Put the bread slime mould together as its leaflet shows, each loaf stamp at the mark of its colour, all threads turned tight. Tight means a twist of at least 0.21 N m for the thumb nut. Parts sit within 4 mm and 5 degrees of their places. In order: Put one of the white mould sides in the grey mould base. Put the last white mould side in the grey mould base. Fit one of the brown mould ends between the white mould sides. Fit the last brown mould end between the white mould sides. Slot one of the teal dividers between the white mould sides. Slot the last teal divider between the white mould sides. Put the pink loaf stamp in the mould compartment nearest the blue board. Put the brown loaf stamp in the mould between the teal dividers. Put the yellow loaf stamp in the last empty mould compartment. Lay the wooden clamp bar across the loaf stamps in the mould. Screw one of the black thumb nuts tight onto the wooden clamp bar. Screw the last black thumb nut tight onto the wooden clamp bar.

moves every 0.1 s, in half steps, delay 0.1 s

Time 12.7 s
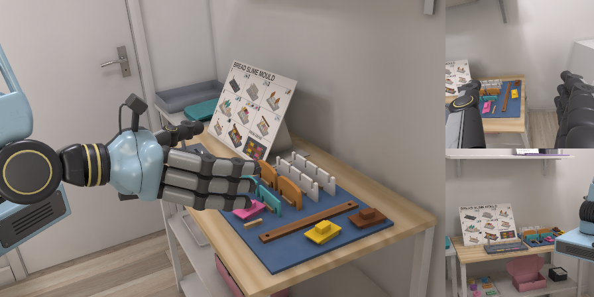C525 R491572401586523547543519412153t500408676i530590678m500590678r470590678e395451401

hold
R498504510502498504500t500503500i500497500m500497500r500497500
R497508526502492508500t500507500i500493500m500493500r500493500e507498516
R494514550503486516500t500510500i500490500m500490500r500490500e507496526
R493520570507480522500t500510499i500490499m500490499r500490499
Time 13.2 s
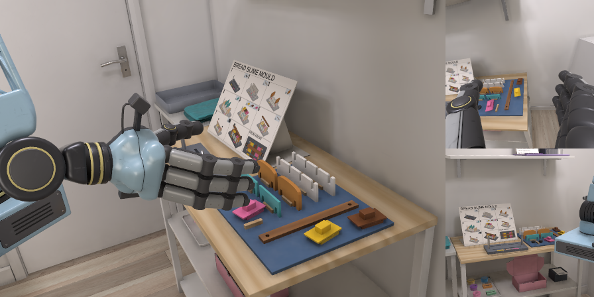C525 R490574405583526550545521413148t500413677i530584679m500584679r470584679e396451403

R488526584507476528500t500509499i500490499m500490499r500490499
R484528585505476530500t500507500i500490500m500490500r500490500
R480528585503476532500t500507500i500490500m500490500r500490500
R474530583501476534500t500507500i500489500m500489500r500489500
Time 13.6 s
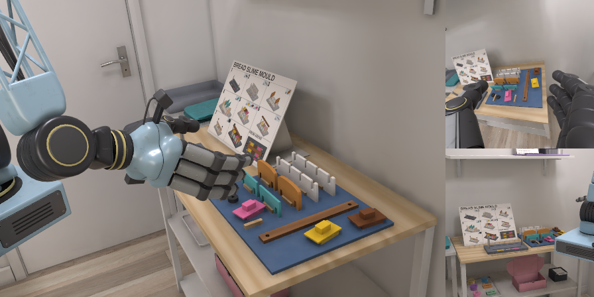C525 R488579422568538563553535422125t500423676i530571678m500571678r470571678e397450408

R473530579496476536500t500507499i500489500m500489500r500489500
R469532575494478536500t500508499i500489500m500489500r500489500
R467530571491480534500t500508500i500489500m500489500r500489500
R465532567489482534500t500509500i500489500m500489500r500489500
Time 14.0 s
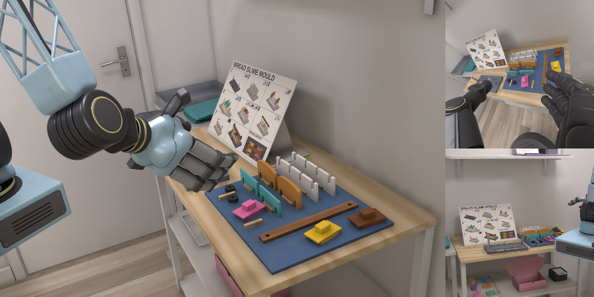C525 R481586438546553571554547430103t500432676i530558678m500558678r470558678e397449413

R465530561485482533500t500510500i500488500m500489500r500489500
R464530557481484533500t500510500i500488500m500488500r500488500
R466528551475486531500t500510500i500488500m500488500r500488500
R468526547471488527500t500510500i500489500m500488500r500488500
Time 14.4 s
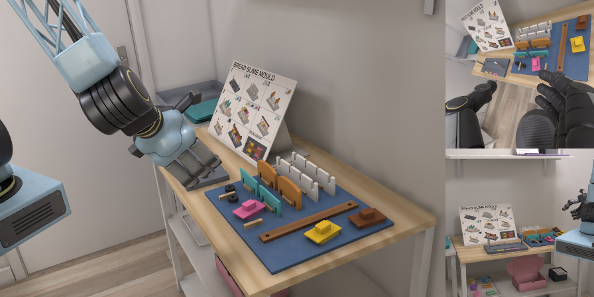C525 R473593450523569568550552431079t500442676i530544678m500544678r470544678e396448419

R474522543467488523500t500510500i500489500m500488500r500488500
R480520539465492519500t500511500i500488500m500488500r500488500
R490514540463494512500t500511500i500488500m500489500r500489500
R500506544462496504500t500512500i500489500m500489500r500489500
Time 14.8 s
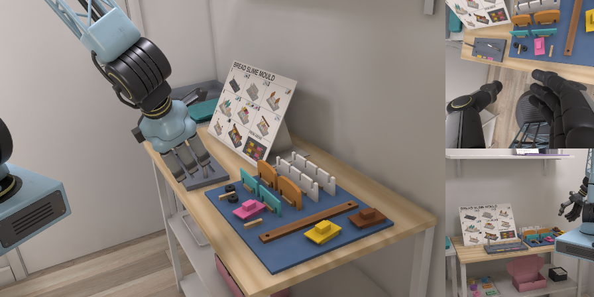C525 R468598459507585552548542423053t500454676i530530678m500530678r470530678e393447426

R512496551462498496500t500512500i500495500m500495500r500495500
R522486557465500486500t500512500i500496500m500496500r500496500
R527476567471502481500t500512500m500498500r500498500
R531466579479502475500i500499500m500499500r500499500
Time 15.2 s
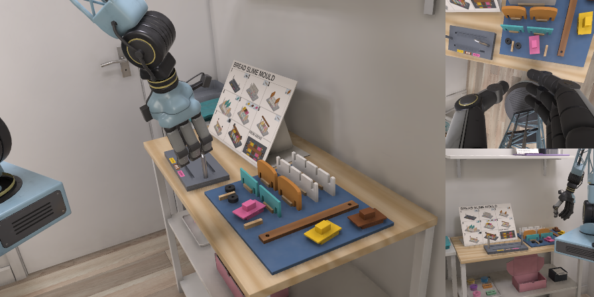C525 R471597469511595528550519416032t500467676i530522678m500522678r470522678e387446432

R532458589487502471500t500506498i500496499m500495499r500495499
R526452595495500470500t500502500i500499500m500499500r500499500
R518454589501498474500t500504500
R511464567505498480500t500505499i500498500m500498500r500498500
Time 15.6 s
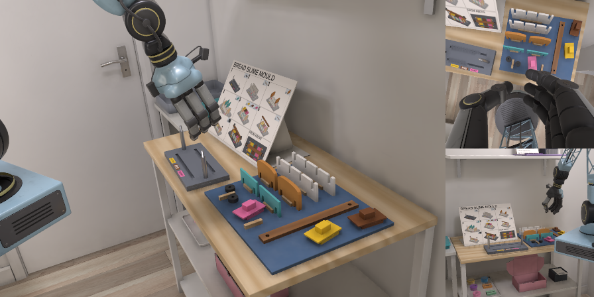C525 R477588487529594520552502415022t500474675i530520678m500519678r470519678e381445436

R508478542505500488500t500499500i500501500m500501500r500501500
R503490520502500494500t500501500i500501500
hold
R500500500
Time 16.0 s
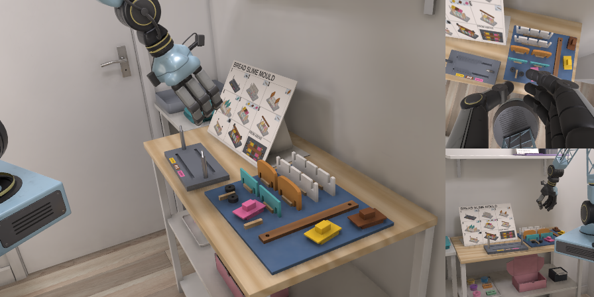C525 R479584495536591522553500415021t500476675i530520678m500520678r470520678e378445437

hold
R504504500500498500500
R514508503498492502500
R528516507494486504500
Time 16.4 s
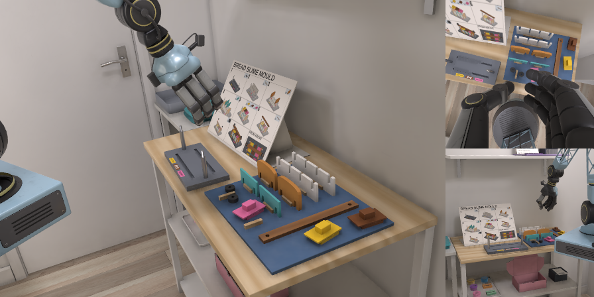C525 R480585495535591522555499416020t500477675i530521678m500520678r470520678e380445437

R544526512490478508500
R555532514486470509500
R561536517486466509500e608524505
R563536517486466509500e610530503
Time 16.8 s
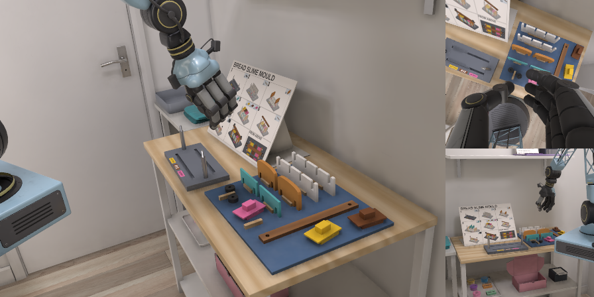C525 R488590497527594520567497426020t500477675i530521678m500520678r470520678e392447439

R565536517486466509500
R565536519484466509500
R563538521484466507500
R563536519486466507500
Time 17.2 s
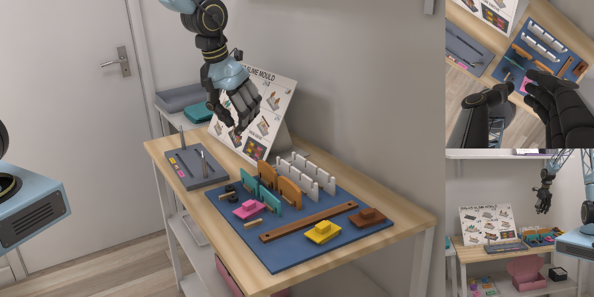C525 R501598501516598515584495445020t500477675i530521678m500520678r470520678e415454440

R563536519486466507500
R565538519486466507500
R563538521484466505500
R561536519482466501500
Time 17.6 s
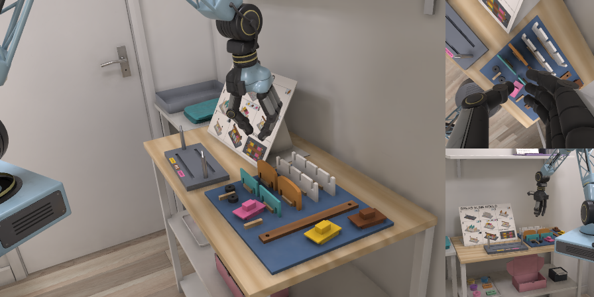C525 R514606504507599508595496468020t500477675i530521678m500520678r470520678e433464444

R559536519482466497500
R555536518482466495500e555548532
R553534518482464495500
R549532516482464495500
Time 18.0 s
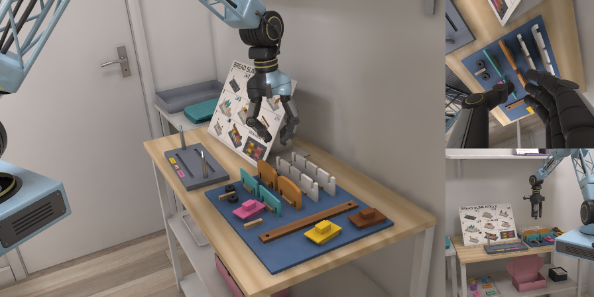C525 R526613508507600496599493493020t500477675i530521678m500520678r470520678e447475450

R547530516482466495500
R543530516482466495500
R541528514482466495500
R538528512482466495500
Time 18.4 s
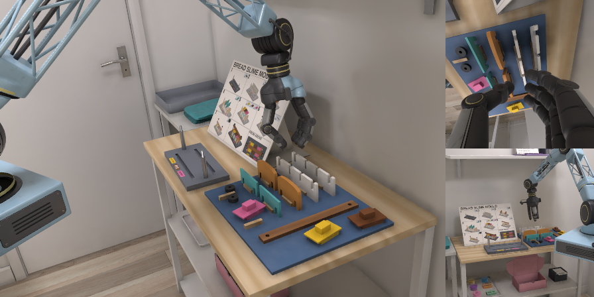C525 R536619511511598486598492519020t500477675i530521678m500520678r470520678e455484458

R534524511482466495500
R535528514484470497500
R545536516490482498500
R552546512
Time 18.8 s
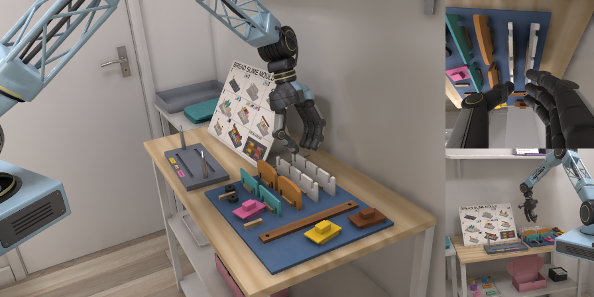C525 R544625513516596478591494541020t500477675i530521678m500520678r470520678e459491464

R544544510e534550511
R526534507
R510518504
hold
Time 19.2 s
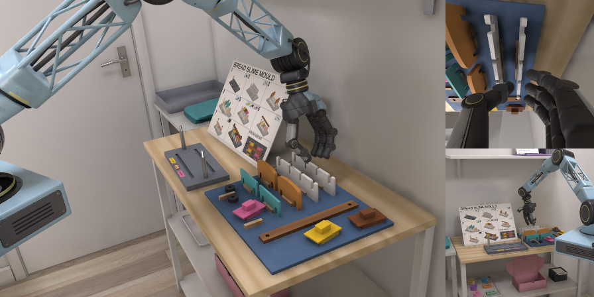C525 R551633515517596477591494541020t500477675i530521678m500520678r470520678e466501468

hold
hold
R500518498
R500536498
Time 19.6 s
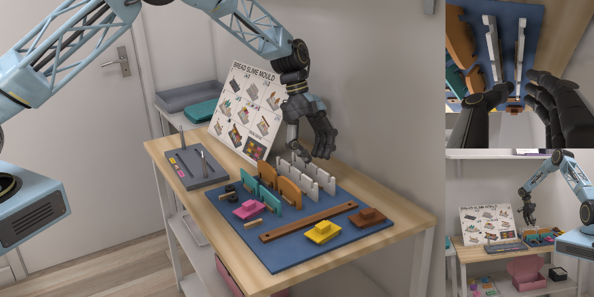C525 R551633515517596478591493542020t500477675i530521678m500520678r470520678e466502468

R500550498
R500548500
R500536500
R500522498
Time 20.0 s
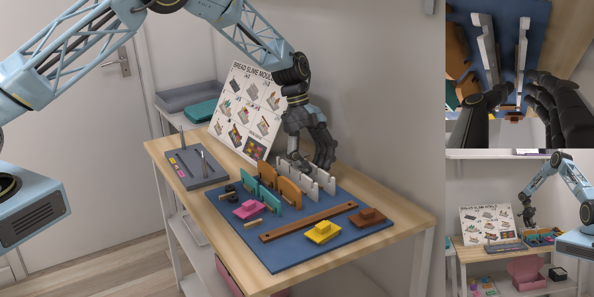C525 R551643515517596478591493542020t500477675i530521678m500520678r470520678e468506470

R500510498
hold
hold
hold
Rt500502500i500497500m500497500r500497500
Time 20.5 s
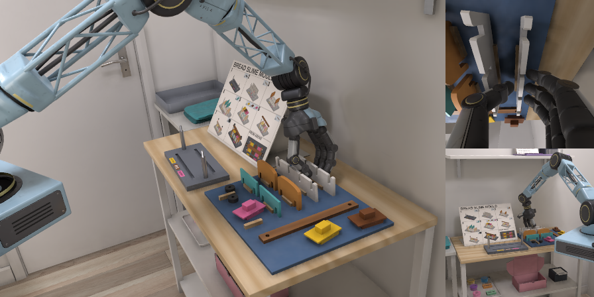C525 R551645514517596478591493542020t500477675i530521678m500520678r470520678e469508471

Rt500504500i500495500m500495500r500495500
hold
Rt500504500i500495500m500495500r500495500
Rt500504500i500495500m500495500r500495500
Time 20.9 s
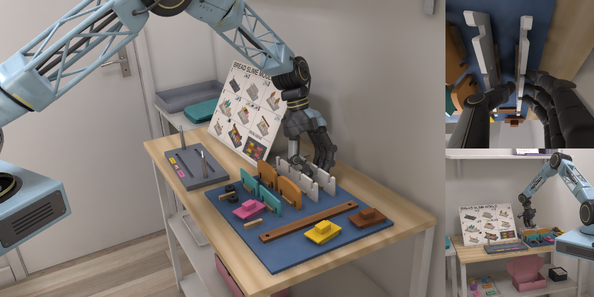C525 R551645514517596478591493542013t500480675i530516678m500516678r470516678e469508470

Rt500504500i500495500m500495500r500495500
Rt500504500i500495500m500495500r500495500
Rt500499500i500495500m500495500r500495500
Rt500504498i500498499m500498499r500498499
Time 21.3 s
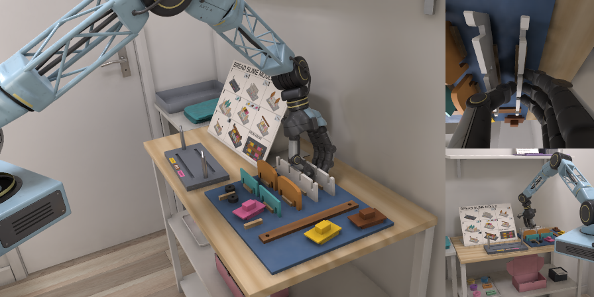C525 R551645515517596478591493542005t500483676i530512679m500512678r470511678e469508470

Rt500514494i500493497m500494497r500494497
Rt500524489i500489495m500490495r500490495
R500500500t500525487i500487494m500488494r500488494
Rt500525488i500486494m500487494r500487494
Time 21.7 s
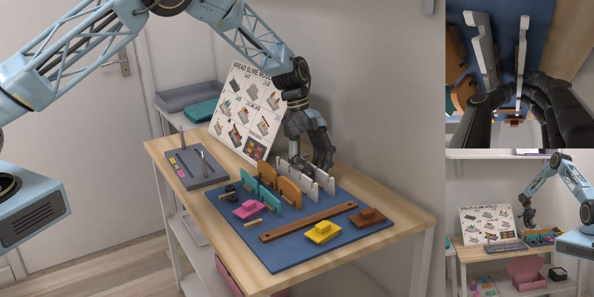C525 R552645515517596478591493542003t500485675i530511678m500511678r470510678e469508470

Rt500524488
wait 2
R500478500
R500454500
R498420500e481460479
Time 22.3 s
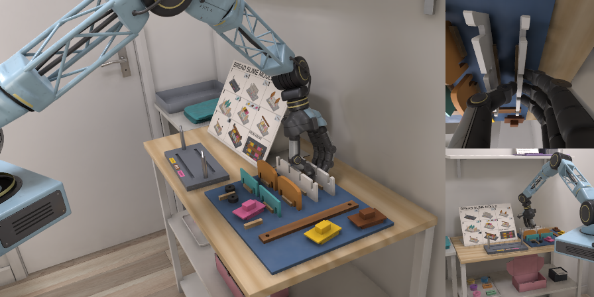C525 R552644515517596478591493542002t500485675i530511678m500510678r470510678e469507470

R496402500e477452475
R492388506e467444479
R477390513e460442488
R449418530e456446500
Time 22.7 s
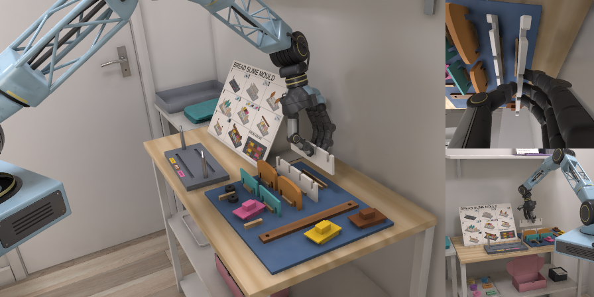C525 R550623515518596478591493542002t500485675i530511678m500510678r470510678e462494466

R422450545500502500500e455454514
R406490556e459466526
R401512558e465478533
R399524558500502502500e468484537
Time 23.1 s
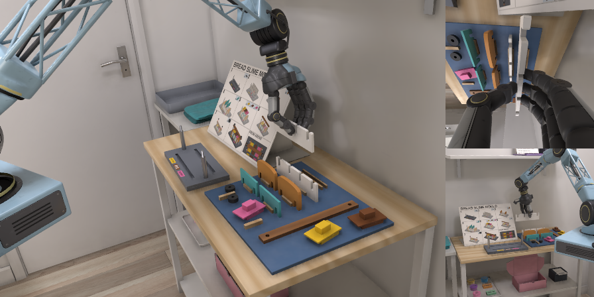C525 R537614523518596478591492541002t500485675i530511678m500510678r470510678e455487468

R399526558e470488537
R399526558500502502500e470490539
R401528558500502502500e472494539
R401528558e472496539
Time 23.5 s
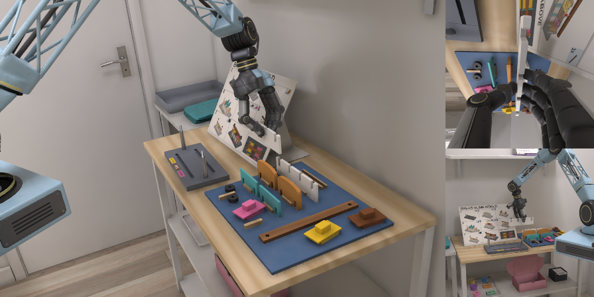C525 R517619535517596478591493540002t500485675i530511678m500510678r470510678e448484476

R401526558500502500500e472498541
R400526556502504500500
R399526558
R402526556
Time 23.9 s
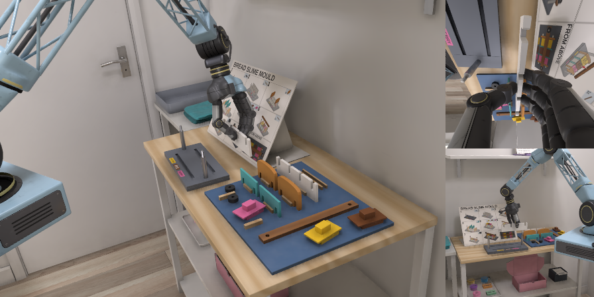C525 R497625547517596478592493538002t500485675i530511678m500510678r470510678e442484484

R404528556500502502500
R416530550e482514541
R430532541e488518536
R453534526
